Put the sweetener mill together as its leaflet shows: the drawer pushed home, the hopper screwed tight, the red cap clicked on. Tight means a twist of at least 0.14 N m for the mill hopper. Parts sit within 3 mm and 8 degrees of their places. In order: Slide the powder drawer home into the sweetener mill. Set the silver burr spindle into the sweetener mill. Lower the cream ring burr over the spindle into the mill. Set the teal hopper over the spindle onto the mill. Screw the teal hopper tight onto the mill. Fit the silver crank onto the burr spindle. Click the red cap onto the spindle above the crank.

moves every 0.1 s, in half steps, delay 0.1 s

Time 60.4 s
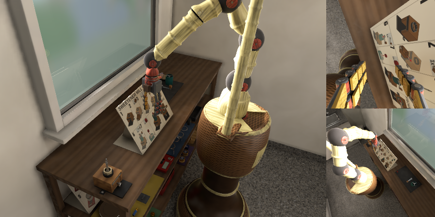C535 R493693523499600499421500562067e571556531

R564492604502490499500
R564492604504490498500
R562492605504490498500
R560492606504490498504
R557494608502488499500
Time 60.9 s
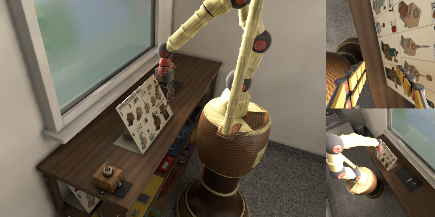C535 R510692552500600499416500554073e587552538

R553496610502488499500
R548500612504490498500
R543500615504490500500
R537502618504490500500
R535504619504488500503
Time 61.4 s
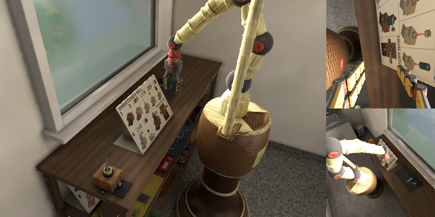C535 R520692577500600499411500546073e590552542

R529508620504488498500
R523510621502488499504
R517512622502490499500
R512514622504490500500
R508516622504490500500
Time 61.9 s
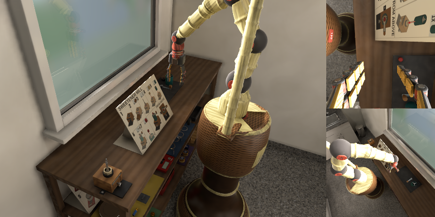C535 R526695607500600498407501537077e584555553

R503518622504488500500
R496520621504488500500
R492522621503490501500
R489524620503490501500
R486524619503490501500
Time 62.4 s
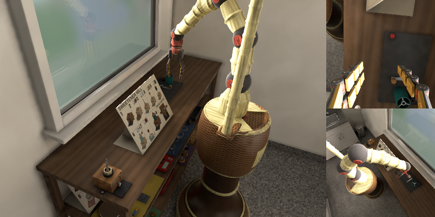C535 R526701637500600499404500528078e575562572

R486524619504488500500
R485524617504490500500
R486524615503490501500
R486522610503490501500
R487520598503490501500
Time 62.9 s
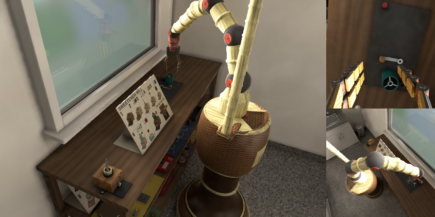C535 R522707666500600499402500519078e568574592

R488522582503492501500
R490526564503494501500
R493534548
R496538531503498501500
R496540515503498501500
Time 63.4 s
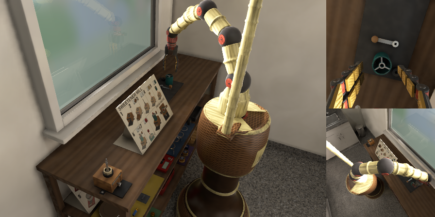C535 R520715684500600499401500514077e564586606

R500530504
R499518498
hold
hold
hold
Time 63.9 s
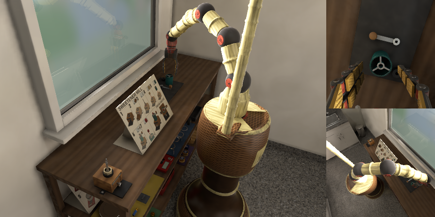C535 R520721686500600500401500513078e563591610

hold
hold
hold
R500496496
R499496494
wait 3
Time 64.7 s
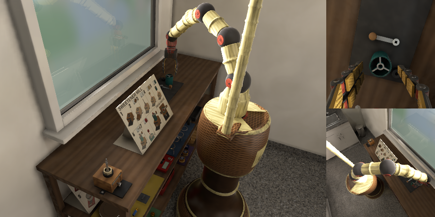C535 R520721685500600500401500513078e563591609

R501512497
R501526497
R501538497
R499538498
R500536496
R500530496
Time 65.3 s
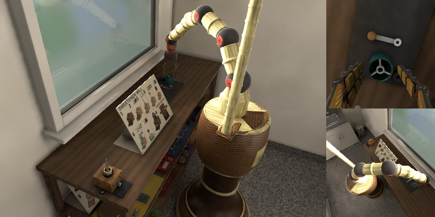C535 R519728686500600500401500513077e561595612

R502516495
hold
hold
R501496497500500500470
hold
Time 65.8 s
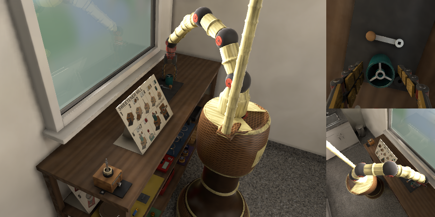C535 R520732685500600500401500513077e561597613

hold
hold
hold
hold
hold
